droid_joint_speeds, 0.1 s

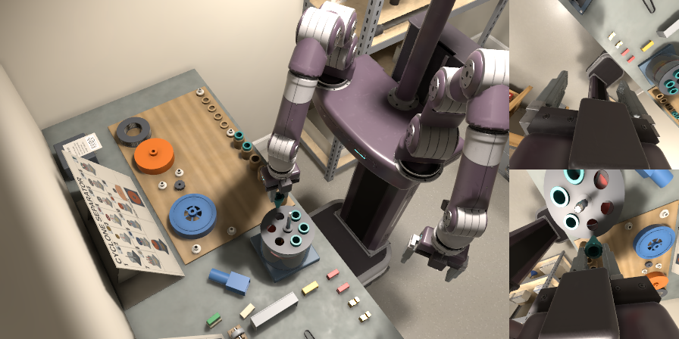R joints -33 30 19 102 0 30 -45, 386 21 227, 0 0 -100, 98 -21 0, 30. L joints 52 0 23 121 0 35 -20, 234 412 320, 0 1 -100, 53 -85 0, 94. Torso joints 850. Base. Camera 806 540 1313, -31 -47 -82, -85 53 1

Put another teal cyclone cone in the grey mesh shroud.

[-0.08, 0.16, -0.05, -0.20, 0.03, 0.08, -0.18, 1.00, -0.01, -0.01, 0.00, 0.01, 0.00, 0.00, 0.01, 0.00, 0.000, 0.000, 0.000, 0.00]
